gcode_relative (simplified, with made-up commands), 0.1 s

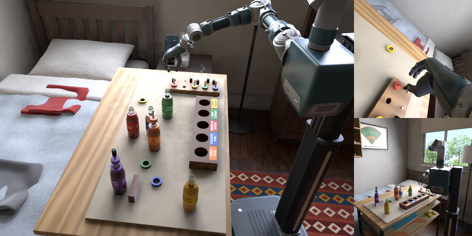R 466 -532 137, 0 0 -100, 98 -19 0, 23, tips 15 28 124, 24 66 125, 6 66 125, -10 40 66, -21 39 60. Base. Camera 630 845 934, -11 -77 -63, -99 13 2

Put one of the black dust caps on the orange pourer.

G91 G1 X-1.8 Y-6.6 Z-9.0 A0.1 B0.0 C0.1 S23.1
